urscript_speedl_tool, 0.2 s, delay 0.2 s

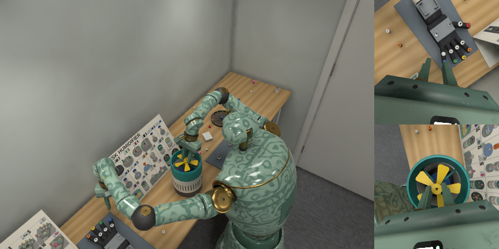R -64 1024 815, -22 94 -27, -81 -2 59, 25. L -402 1086 607, 2 94 -34, -100 -1 -8, 28. Base. Camera 1251, -4 69 72, 100 6 0

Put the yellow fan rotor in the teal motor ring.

speedl(in_tool([-0.004, 0.003, 0.013, 0.00, 0.00, 0.00]), a=5) # right
rq_move(221) # right
speedl(in_tool([0.000, 0.000, 0.000, 0.00, 0.00, 0.00]), a=5) # left
rq_move(189) # left
set_base([0.000, 0.000, 0.00])
